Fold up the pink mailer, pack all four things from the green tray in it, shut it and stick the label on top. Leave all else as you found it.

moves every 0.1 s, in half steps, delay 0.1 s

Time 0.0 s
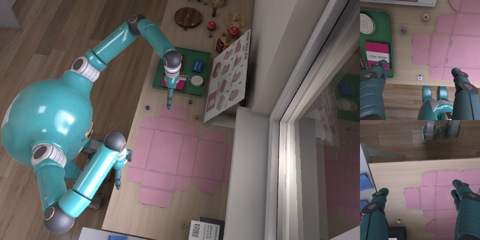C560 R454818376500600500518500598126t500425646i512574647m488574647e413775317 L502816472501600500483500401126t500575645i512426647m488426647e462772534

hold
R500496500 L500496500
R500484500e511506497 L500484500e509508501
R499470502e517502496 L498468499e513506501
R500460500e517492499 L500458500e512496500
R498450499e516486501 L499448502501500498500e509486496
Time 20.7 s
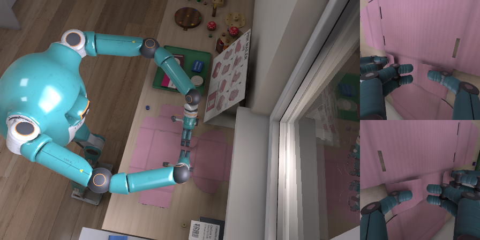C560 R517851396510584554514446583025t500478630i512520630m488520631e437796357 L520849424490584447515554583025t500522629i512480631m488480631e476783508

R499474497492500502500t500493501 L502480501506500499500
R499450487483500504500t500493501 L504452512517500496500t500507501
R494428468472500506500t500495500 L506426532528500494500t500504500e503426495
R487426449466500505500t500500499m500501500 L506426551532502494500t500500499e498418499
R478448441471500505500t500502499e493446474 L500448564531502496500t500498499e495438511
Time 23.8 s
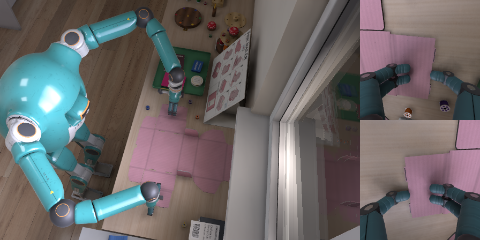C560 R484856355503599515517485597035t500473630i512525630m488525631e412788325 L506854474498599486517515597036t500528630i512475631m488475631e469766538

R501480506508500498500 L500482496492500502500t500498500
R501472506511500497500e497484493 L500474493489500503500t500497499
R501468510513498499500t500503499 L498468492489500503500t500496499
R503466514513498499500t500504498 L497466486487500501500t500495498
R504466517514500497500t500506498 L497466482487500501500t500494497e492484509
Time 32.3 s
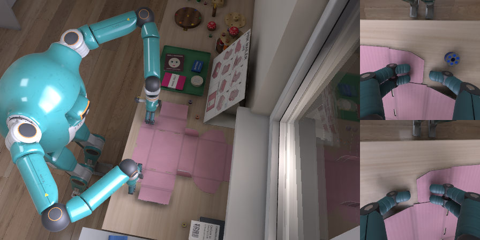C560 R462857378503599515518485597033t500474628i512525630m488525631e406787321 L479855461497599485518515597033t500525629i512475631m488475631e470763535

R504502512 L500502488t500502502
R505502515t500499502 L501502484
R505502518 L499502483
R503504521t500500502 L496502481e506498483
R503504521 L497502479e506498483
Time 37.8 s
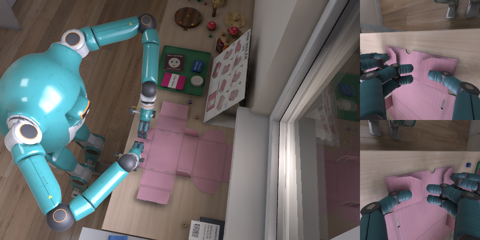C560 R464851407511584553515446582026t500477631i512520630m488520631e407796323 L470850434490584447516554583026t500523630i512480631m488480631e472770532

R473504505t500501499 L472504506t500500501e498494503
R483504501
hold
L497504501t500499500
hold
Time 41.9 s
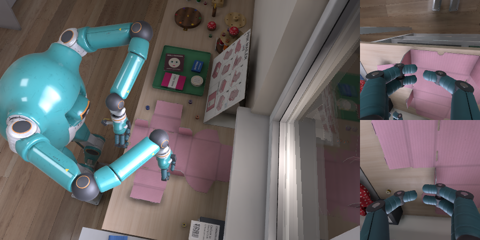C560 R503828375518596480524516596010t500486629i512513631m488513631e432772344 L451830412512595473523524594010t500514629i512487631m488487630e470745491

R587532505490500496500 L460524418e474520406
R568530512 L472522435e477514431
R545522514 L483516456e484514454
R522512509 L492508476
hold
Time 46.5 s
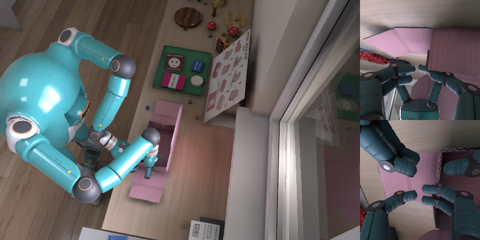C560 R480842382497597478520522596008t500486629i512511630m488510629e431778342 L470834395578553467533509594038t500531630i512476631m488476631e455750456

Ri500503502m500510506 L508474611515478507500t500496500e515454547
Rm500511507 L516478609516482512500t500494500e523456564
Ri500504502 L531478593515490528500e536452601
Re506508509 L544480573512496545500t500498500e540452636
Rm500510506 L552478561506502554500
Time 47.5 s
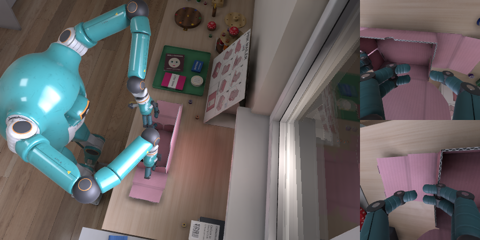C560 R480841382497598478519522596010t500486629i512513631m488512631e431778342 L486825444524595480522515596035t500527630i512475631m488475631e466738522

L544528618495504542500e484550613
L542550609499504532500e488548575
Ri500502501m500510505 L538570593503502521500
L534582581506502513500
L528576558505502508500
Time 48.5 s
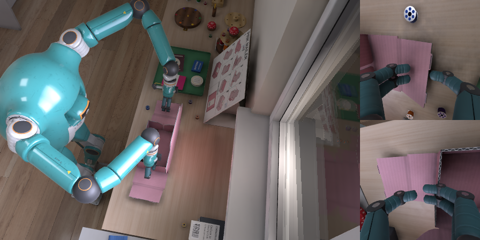C560 R479841382497598478519522596011t500486629i512513631m488514631e431778342 L498852475495596474519526595035t500527630i512475631m488475631e465757543

L495464464481498504500
L499438468470500507500
Rm500507504 L499428468462500507500
Ri500503501 L497426463460500508500
L494432454459500509500e484506525
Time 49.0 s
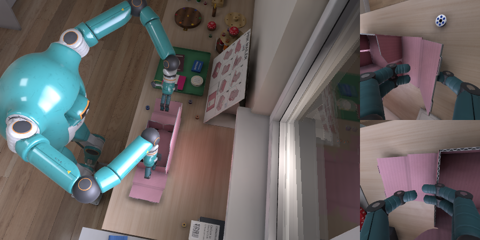C560 R479841383497598478519522596010t500486629i512512631m488514631e431778342 L496838466491587451516550585035t500527630i512475631m488475631e462759548

L493438444457500508500t500499499
Ri500504502m500506504 L493446436454500509500
L490458430453500511500t500498499e504556509
Ri500504502 L489472424451500510500e508582505
L489482424451500510500e508596498
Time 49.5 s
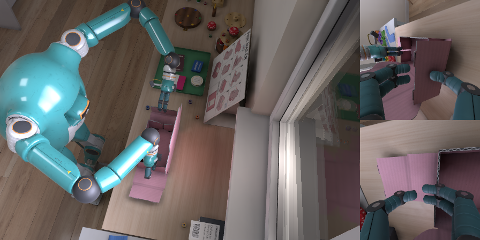C560 R480841382497598478519522596010t500486629i512512630m488513631e431778342 L492822447484555418511583554034t500526629i512475631m488475631e461770553

R503522495i500504502 L491492435459500509500e507592493
L497498453470498507500t500500501e503576492
L497508475483498504500t500500501e500550496
L501504491
L502502497t500501501
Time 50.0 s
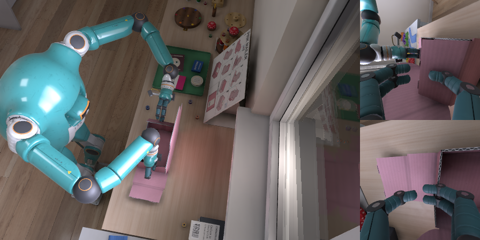C560 R480842382497598478519522596010t500486629i512513631m488512630e431778342 L490820436482535408507594534033t500525629i512475631m488475631e462786552

hold
hold
Lt500501500
hold
Lt500502500
hold
Lt500502501
Rm500507505 Lt500502501
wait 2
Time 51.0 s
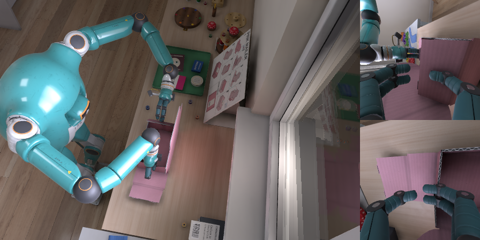C560 R480842382497598478519522596010t500486629i512513631m488513631e431778342 L490820436482535408507594534034t500526629i512475631m488475631e461786552

L502510504
Rm500507504 L505518510e491520506
L507524516e487532509
L507528519e487532509
L505534518507500500500e491522506
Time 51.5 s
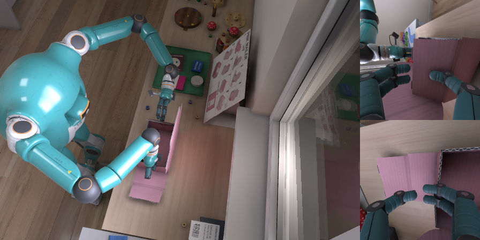C560 R480842382497597478519522596010t500486629i512513631m488513631e431778342 L490824439482535408507594534034t500526630i512475631m488475631e460789553

L506534513515500498500e499508502
L504534505527500495500e510484492
L501532498538502493500e522456481
Ri500502503m500506504 L501526491549502490500e531434465
L499526487554500489500
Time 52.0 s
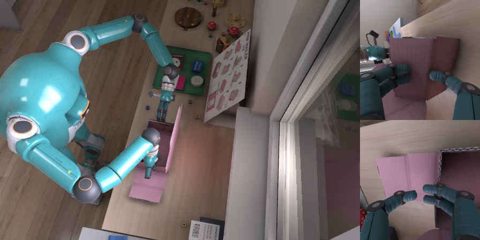C560 R480842382497597478519522596010t500486629i512513630m488513631e431778342 L491833442484556419511583555035t500527630i512475630m488475631e461787552

L500522488557500489500
Ri500503502m500506503 L499526490559500490500
L501530491560500491500i500501500
L501532491559500490500t500499499e534454405
Ri500504502 L500534493556502490500
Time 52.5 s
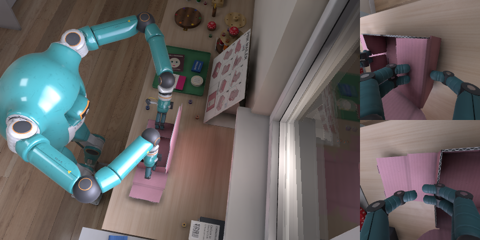C560 R480842382496597478520522596009t500486629i512512631m488513631e431778342 L491840440491590458517543589036t500528630i512475630m488475630e470771536

L500534496551502490500
Rm500505503 L502534497543500492500t500499500i500501501m500501501
L502530497535500494500m500501501
Ri500505502 L501524498524500496500
Rm500504503 L501516498514500497500
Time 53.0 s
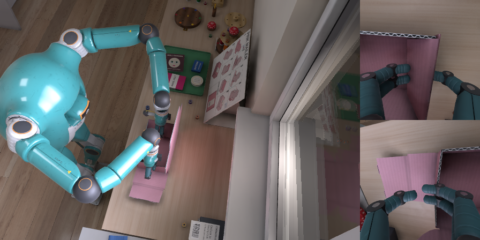C560 R480842382496598478519522596010t500486629i512512630m488514631e431778342 L491848440499600496519504598034t500526629i512475631m488475631e476766513

hold
Ri500505503
hold
Li500500499
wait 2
Rm500504503 L503506499
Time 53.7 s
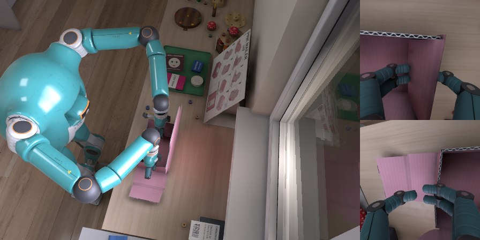C560 R480842382496598478519522596010t500486629i512512630m488513631e431778342 L491849440500600500519500598034t500526630i512475630m488475631e476766509

Ri500505504 L504506498
L504506498
Lt500499500m500501499
hold
hold
L504506505500502496500i500505500
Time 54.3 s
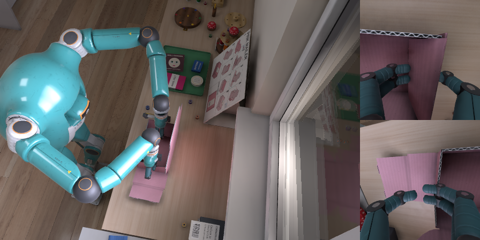C560 R480842382496598478519522596010t500486629i512513631m488513631e431778342 L491849440500600500519500598034t500526630i512475630m488475631e476767509

L507510511499504490500t500500499
Ri500505504 L510512511497502489500t500497499i500502500m500502500
Rm500503503 L510512506497500489500t500497499i500501499m500502499
L510512506499500490500t500496499i500502499m500503499e500494504
L510512506499500490500e500492504
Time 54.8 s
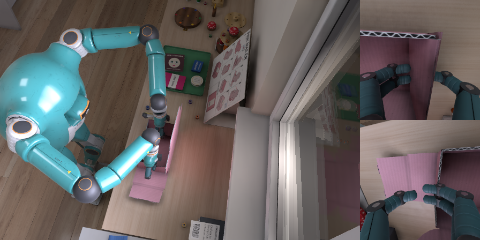C560 R480842382496598478519522596010t500486629i512513631m488513631e431778342 L492851442509600498521500598030t500524629i512476630m488476630e476766511

Ri500506503 L511510509499500490500
L511506509499500487500t500498500i500504499m500503500
L510504511498500485500
Rm500504502 L506502509497500482500t500497499i500505499m500504499
L505500508497498482500t500497499i500506499m500505499
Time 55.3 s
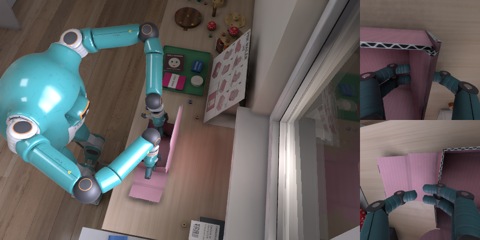C560 R480842382496598478520522596010t500486629i512513631m488512631e431778342 L494852443520598495521500598027t500521628i512476630m488477630e476765513

Ri500505503m500505502 L506498506497498482500t500497499i500507498m500506498
L506496506497500482500t500497499i500508498m500506498
L504496505496500483500t500497499i500508498m500506498
L504496505496500483500t500497499i500507498m500506498
Ri500504503 L504498505497500486500t500496499i500508497m500506498
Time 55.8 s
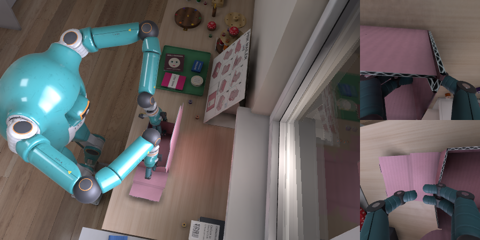C560 R480842382496598478520522596010t500486629i512513631m488512630e431778342 L494851443536593492521500598020t500517627i512479630m488481630e475764514

L504500505498500492500t500495499i500508497m500506498e498494499
Lt500495498i500509497m500507498
Lt500495497i500510496m500508497
Rm500505503 Lt500494497i500510496m500508497
L503502502t500493497i500510495m500509496
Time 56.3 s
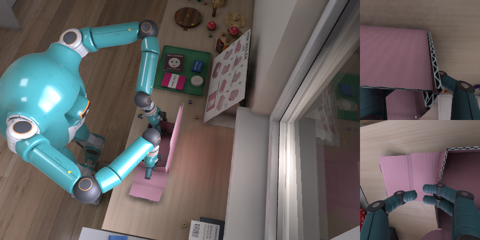C560 R480842382496598478520522595010t500486629i512513631m488513630e431778342 L495850444541591491521500598016t500515627i512481630m488483630e475763514

Li500511495
Lt500492497m500510496
L503498502t500492496i500512495
L503494502t500491496m500511495
L503492499t500491495i500513494
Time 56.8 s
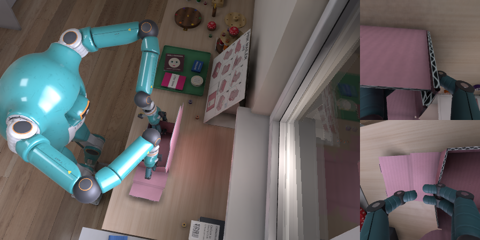C560 R480842382496598478520522595010t500486629i512513631m488513630e431778342 L495850444541591491521500598014t500514627i512482631m488483630e475763515

Ri500504502 L503492499t500490495m500512494
L503494502
L503496502
hold
hold
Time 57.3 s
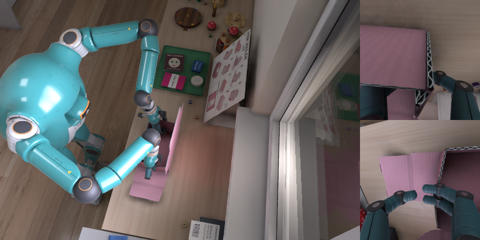C560 R480842382496597478520522595009t500486629i512512631m488512630e431778342 L495849444541591491522500598012t500513627i512483631m488484631e475762515

Rm500506503
Ri500505503
hold
L503506499
Rm500506504 L503512499
L503514499
L503510499
L503502499
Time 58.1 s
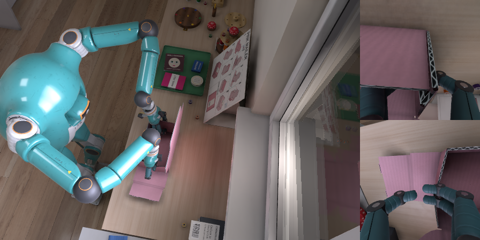C560 R480842382496597478520522595010t500486629i512513631m488513631e431778342 L495851444541591491521500598012t500513627i512484631m488485630e475763515

L503492499
Lt500490495i500513493m500512493
hold
L503500499
hold
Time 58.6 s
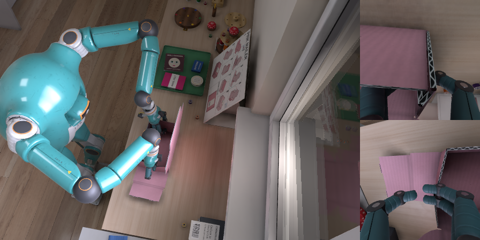C560 R480842382496597478520522595010t500486629i512513631m488513631e431778342 L495850444541591491521500598011t500513627i512484631m488485631e475762515

L503500499499498497500
L503504499497498489500
L502506501496500483500
L500508500494500480500
L500508500495500478500
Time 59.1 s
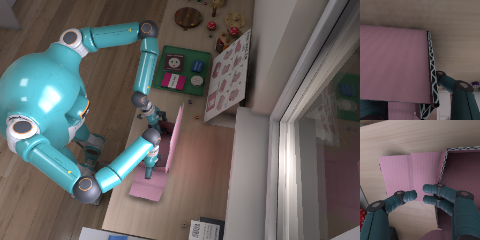C560 R480842382496598478520522595010t500486629i512513631m488513631e431778342 L495850444549586490521500598011t500513628i512485630m488486630e475763515

L501508498496500481500
L501508498497500486500
L501506498498500492500t500489494i500510495m500510495
hold
hold
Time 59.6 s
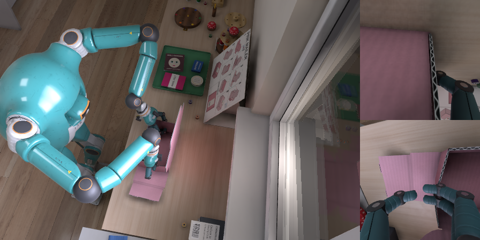C560 R480842382497598478520522595010t500486629i512513631m488513631e431778342 L495851444560579487521500598010t500513628i512486630m488487630e476767514

L502506501499500497500
L502508501499500494500
L502510501
L502512501500500493500
Ri500503502
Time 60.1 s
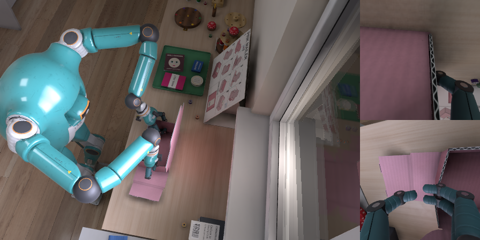C560 R480842382497598478520522595010t500486629i512513631m488513631e431778342 L495851444561578487521500598009t500513628i512487629m488488630e476768514

hold
hold
L502510501499502497500t500489493i500508497
L502506501500502500500
L502504501500500500500
